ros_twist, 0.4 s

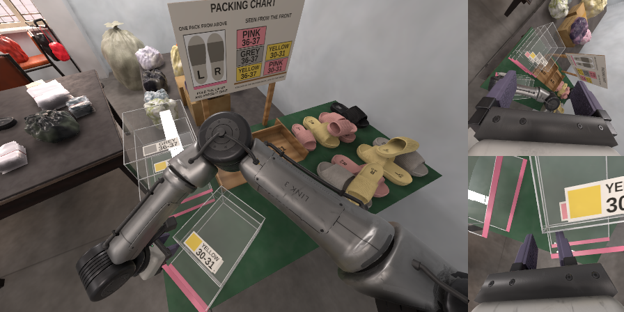R 403 56 134, 13 -45 -89, -96 -28 0, 34. L 505 168 654, 55 -33 -76, 30 -77 56, 94. Base. Head -36 52. Camera 221 -44 659, 50 -36 -79, -59 -81 0

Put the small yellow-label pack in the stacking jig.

right_twist: {linear: {x: 0.010, y: -0.037, z: -0.071}, angular: {x: 0.00, y: 0.00, z: 0.00}}
right_gripper: {position: 0.034}
left_twist: {linear: {x: 0.000, y: 0.000, z: 0.000}, angular: {x: 0.00, y: 0.00, z: 0.00}}
left_gripper: {position: 0.094}
cmd_vel: {linear: {x: 0.000, y: 0.000}, angular: {z: 0.000}}
head: {pan: 0.00, tilt: 0.00}
